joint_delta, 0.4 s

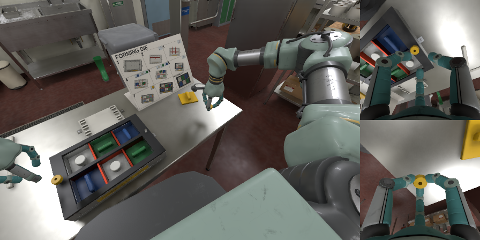R joints 103 58 -123 93 -107 81 -120, 494 -405 79, 0 0 -100, 63 -78 0, 23, tips 0 -20 146, 17 10 146, -16 9 146. L joints 79 57 -70 119 -137 128 114, 425 286 171, 0 1 -100, -15 99 1, 41, tips 0 28 146, 25 -14 147, -25 -15 147. Torso joints 439. Base. Head -27 50. Camera 95 -36 591, 57 -29 -77, -45 -89 0

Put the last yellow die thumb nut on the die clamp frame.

R502402522581488502474485t500512494i483490491m516493492 L500500500500500500500501t500500500i500500500m500500500 B500500500 E500500
